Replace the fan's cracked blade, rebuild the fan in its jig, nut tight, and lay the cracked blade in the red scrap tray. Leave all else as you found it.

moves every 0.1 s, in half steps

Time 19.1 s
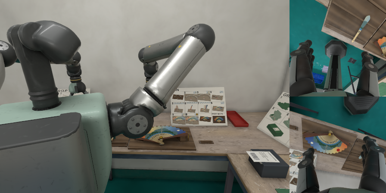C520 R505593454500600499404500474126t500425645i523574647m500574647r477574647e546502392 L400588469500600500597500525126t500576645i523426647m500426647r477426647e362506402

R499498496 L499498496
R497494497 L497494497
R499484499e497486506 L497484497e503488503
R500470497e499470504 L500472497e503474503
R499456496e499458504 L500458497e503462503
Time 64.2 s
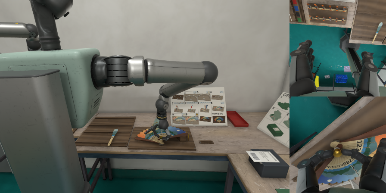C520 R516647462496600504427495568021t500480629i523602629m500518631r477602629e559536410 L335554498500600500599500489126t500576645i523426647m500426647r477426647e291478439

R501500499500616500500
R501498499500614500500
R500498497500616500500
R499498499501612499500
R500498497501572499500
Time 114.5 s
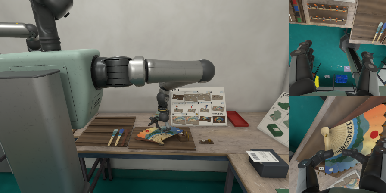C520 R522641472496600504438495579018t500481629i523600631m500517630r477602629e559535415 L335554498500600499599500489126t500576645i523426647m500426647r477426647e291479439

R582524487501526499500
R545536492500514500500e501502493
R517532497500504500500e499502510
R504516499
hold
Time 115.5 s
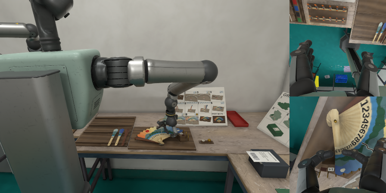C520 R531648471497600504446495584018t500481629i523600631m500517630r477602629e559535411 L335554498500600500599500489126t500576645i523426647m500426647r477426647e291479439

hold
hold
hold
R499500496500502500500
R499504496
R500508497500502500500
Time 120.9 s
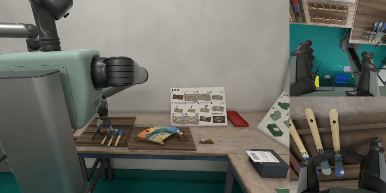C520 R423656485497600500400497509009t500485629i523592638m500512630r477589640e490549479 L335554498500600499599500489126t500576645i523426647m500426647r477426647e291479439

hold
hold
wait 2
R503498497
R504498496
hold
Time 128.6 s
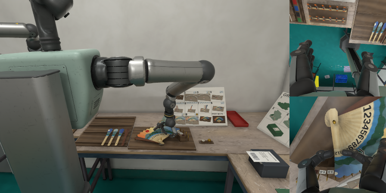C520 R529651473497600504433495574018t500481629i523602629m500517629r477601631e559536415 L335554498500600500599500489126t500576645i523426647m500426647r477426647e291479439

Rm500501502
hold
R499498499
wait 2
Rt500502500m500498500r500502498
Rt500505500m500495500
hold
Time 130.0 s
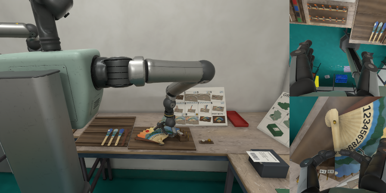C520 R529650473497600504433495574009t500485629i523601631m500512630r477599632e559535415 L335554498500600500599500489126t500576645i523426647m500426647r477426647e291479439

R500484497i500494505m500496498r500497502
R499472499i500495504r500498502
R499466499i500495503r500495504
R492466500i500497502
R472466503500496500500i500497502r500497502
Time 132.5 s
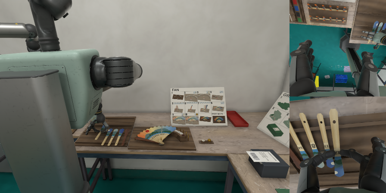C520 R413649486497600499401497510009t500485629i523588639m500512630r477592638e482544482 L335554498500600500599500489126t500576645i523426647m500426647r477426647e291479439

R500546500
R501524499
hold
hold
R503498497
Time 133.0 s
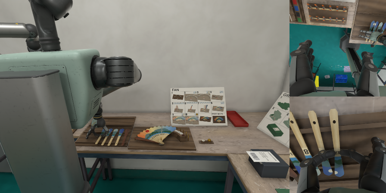C520 R413656486497600500400497509009t500485629i523588639m500512630r477592638e480549481 L335554498500600499599500489126t500576645i523426647m500426647r477426647e291479439

hold
R504504499
R503508497
R503508497
R501508496501500499500
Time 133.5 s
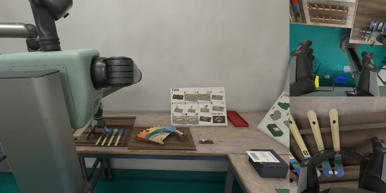C520 R413657486497600500401497510009t500485629i523588639m500512630r477592638e481549481 L335554498500600499599500489126t500576645i523426647m500426647r477426647e291479439

R503508497
R501498499500500500500
hold
hold
hold
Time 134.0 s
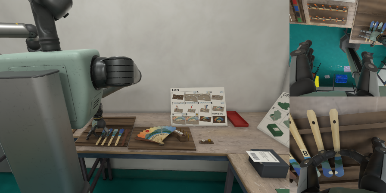C520 R413657486497600500400497510009t500485629i523588639m500512630r477592638e480550481 L335554498500600499599500489126t500576645i523426647m500426647r477426647e291479439

hold
hold
Rm500497499
R501500496t500501500m500499500r500501499
Rt500499500m500501500r500501500
hold
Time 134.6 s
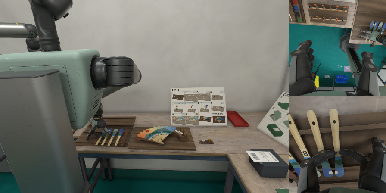C520 R413657486497600500400497510009t500485629i523588639m500512630r477592638e480550481 L335554498500600499599500489126t500576645i523426647m500426647r477426647e291479439

Rt500498500r500501499
Rt500498500m500502500
Rt500497500m500503500
Rt500497500i500503499m500504500r500501500
R501498499i500508495r500506496
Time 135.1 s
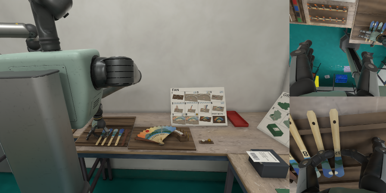C520 R413658486497600500400497510016t500482629i523591638m500516630r477594637e480550481 L335554498500600499599500489126t500576645i523426647m500426647r477426647e291479439

Ri500510493r500507494
Ri500509493m500501500r500504496
Ri500507495r500504497
Rr500504496
Ri500502498r500503497
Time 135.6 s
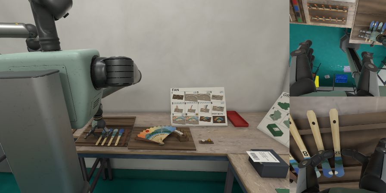C520 R413657486497600500400497510018t500481629i523601630m500517630r477597634e480550481 L335554498500600499599500489126t500576645i523426647m500426647r477426647e291479439

Rr500504497
Ri500502498
Rr500504497
Rr500504497
R504500496i500504496r500504496
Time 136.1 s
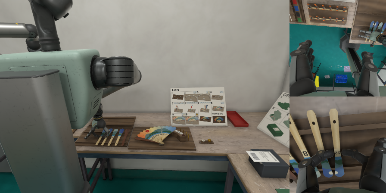C520 R413657486497600500400497510018t500481629i523600631m500517630r477599632e480550481 L335554498500600499599500489126t500576645i523426647m500426647r477426647e291479439

hold
Rr500504496
Rr500503498
hold
R501490499r500504497
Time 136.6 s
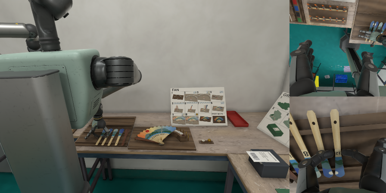C520 R413657486497600500400497509018t500481629i523600631m500517630r477601631e481550481 L335554498500600499599500489126t500576645i523426647m500426647r477426647e291479439

R501472499r500502498
R503448497
R509428497r500501499
R528426495500504500500
R567446491500510500500r500503497
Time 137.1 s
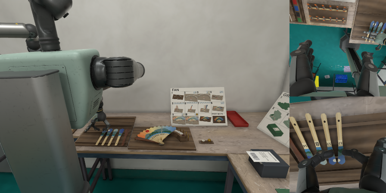C520 R418642485497600501401497511018t500481629i523600631m500517630r477601631e486542482 L335554498500600499599500489126t500576645i523426647m500426647r477426647e291479439

R601474488499514501500e596476484
R615490488499516501500e608484473
R619496487500518500500e612488463
R620500485500518500500e606490454
R620500485500518500500
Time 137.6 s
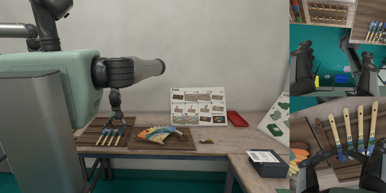C520 R449640483497600501404496527018t500481629i523600631m500517630r477600631e515538473 L335554498500600499599500489126t500576645i523426647m500426647r477426647e291479439

R616498487500516500500
R619500487500516500500
R619500487499516501500
R619500487499518501500e586482416
R616498487501518501500
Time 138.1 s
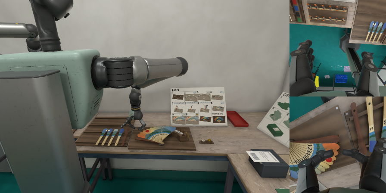C520 R481640480496600502409496542018t500481629i523600631m500517630r477600631e541535452 L335554498500600499599500489126t500576645i523426647m500426647r477426647e291479439

R619498487500518500500
R618498485500516500500
R618500485500516500500
R618500485500518500500
R615504488500518500500e527492428
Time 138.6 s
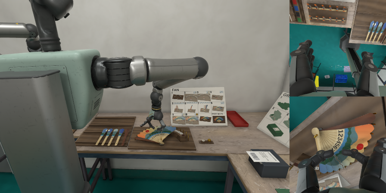C520 R513641476496600502417495556018t500481629i523600631m500517630r477600631e556533426 L335554498500600500599500489126t500576645i523426647m500426647r477426647e291479439

R603514488501516499500e519494442
R584528491501512499500
R545540495
R517538497500502500500
R503520497
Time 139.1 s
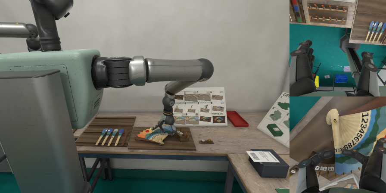C520 R528649475495600503422495562018t500481629i523600631m500517630r477600631e558534418 L336554498500600499599500489126t500576645i523426647m500426647r477426647e291479439

hold
R497498497501500499500
hold
R499498499
hold
hold
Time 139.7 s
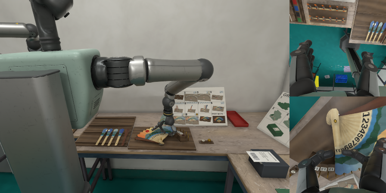C520 R528649475496600503422495562018t500481629i523600631m500517630r477600631e558534418 L335554498500600500599500489126t500576645i523426647m500426647r477426647e291479439

R497498500
hold
R497498500
hold
R499498499
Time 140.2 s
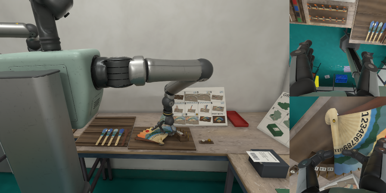C520 R527649476496600503422495562018t500481629i523600631m500517630r477600631e558534418 L335554498500600499599500489126t500576645i523426647m500426647r477426647e291479439

hold
R499502496
R499506493500502500500
R500508494
R500506497
R499506499
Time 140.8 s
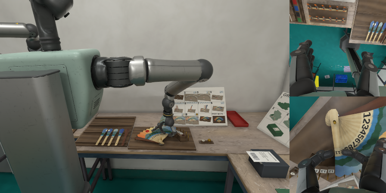C520 R527651475496600503422495563018t500481629i523600631m500517630r477600631e558535419 L335554498500600500599500489126t500576645i523426647m500426647r477426647e291479439

R499508499
R500498497m500501501
hold
hold
hold
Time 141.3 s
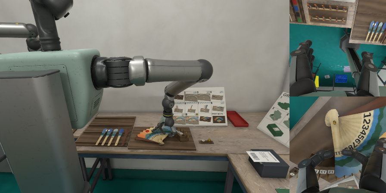C520 R527651475496600503422495563018t500481629i523600631m500517630r477600631e558535419 L335554498500600499599500489126t500576645i523426647m500426647r477426647e291479439

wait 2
Rt500501500i500502498m500499501r500502498
Rt500505500m500496500
Rm500495500
Rm500495500
Rt500504500i500503497m500495500
Rt500501500m500500501
Rt500500499i500502498m500498499r500502498
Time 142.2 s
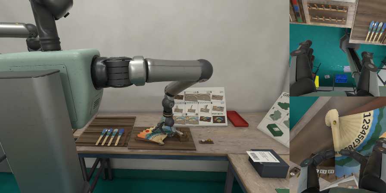C520 R527651475496600503422495563010t500486629i523599632m500513631r477599632e558535419 L335554498500600500599500489126t500576645i523426647m500426647r477426647e291479439

Ri500499500m500497498r500499500
R499498499t500502499i500499501m500495498r500498502
R499488499i500499501m500496499r500498501
R499476499r500499500
R499468499t500502499i500499500
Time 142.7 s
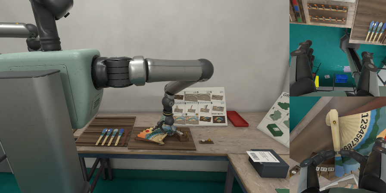C520 R527648475496600503422495563009t500485629i523596635m500512631r477592638e558534418 L335554498500600499599500489126t500576645i523426647m500426647r477426647e291479439

R499466499i500499501m500496498
R487464498500498500500i500499501r500503498
R470464501500496500500i500497502
R436478507500492500500i500499501
R401490511499486499500
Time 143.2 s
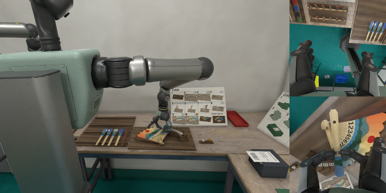C520 R517640476496600503419495559009t500485629i523594636m500512631r477594636e558532418 L336554498500600500599500489126t500576645i523426647m500426647r477426647e291479439

R384498510499484499500i500499500e468502590
R380500512500484500500i500500499
R380498512500484500500i500500499
R375498507500484500500i500496502
R377498509500484500500
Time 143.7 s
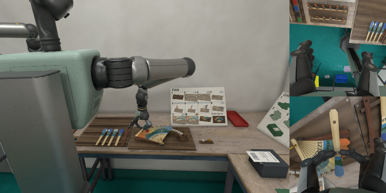C520 R484640479496600502411496546009t500485629i523591637m500512631r477594636e547535443 L335554498500600499599500489126t500576645i523426647m500426647r477426647e291479439

R378498510500484500500e421512597
R378498513500482500500e409510595
R380500512500482500500e403510587
R380500509500484500500
R381498510500484500500
